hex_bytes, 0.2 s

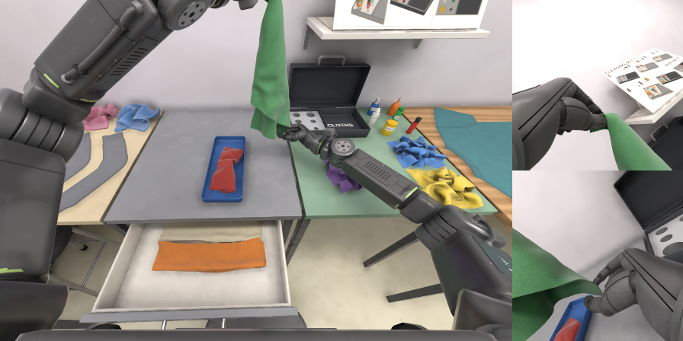R 85 381 503, -99 11 7, 7 0 100, 10, tips 13 23 104, 13 55 105, 5 37 62, -9 34 55, -18 33 50. L 22 33 463, 49 57 66, -23 82 -52, 0, tips 14 -36 105, 13 -46 106, 5 -38 52, -9 -36 47, -18 -35 43. Base. Head 0 49. Camera 1269, 0 75 66, 100 0 0

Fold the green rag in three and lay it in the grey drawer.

800800800800800800E9180182A7F98087D98028017F4805800800800800800800800800800800800800FFA800800800800800800800800800800800800800800800800800800800800
